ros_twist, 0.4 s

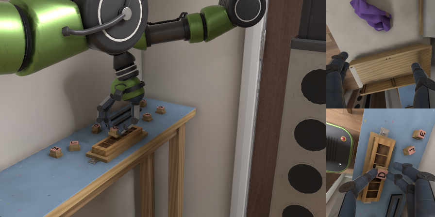R 387 53 63, 24 19 -95, 90 33 29, 23, tips 0 -15 147, 12 33 147, -12 18 148. L 281 727 219, 4 2 -100, 94 -33 3, 126, tips 0 75 145, 12 -74 147, -12 -74 147. Base. Camera -194 788 484, 47 -80 -37, -86 -51 0

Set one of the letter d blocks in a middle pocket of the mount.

right_twist: {linear: {x: -0.001, y: 0.002, z: -0.006}, angular: {x: 0.00, y: 0.05, z: 0.04}}
right_gripper: {position: 0.008}
right_thumb: {thumb_x: 0.000, thumb_y: 0.000, thumb_z: 0.000}
right_index: {index_x: 0.000, index_y: 0.000, index_z: 0.000}
right_middle: {middle_x: 0.000, middle_y: 0.000, middle_z: 0.000}
left_twist: {linear: {x: 0.001, y: 0.000, z: 0.000}, angular: {x: 0.00, y: 0.00, z: 0.00}}
left_gripper: {position: 0.126}
left_thumb: {thumb_x: 0.000, thumb_y: 0.000, thumb_z: 0.000}
left_index: {index_x: 0.000, index_y: 0.000, index_z: 0.000}
left_middle: {middle_x: 0.000, middle_y: 0.000, middle_z: 0.000}
cmd_vel: {linear: {x: 0.000, y: 0.000}, angular: {z: 0.000}}
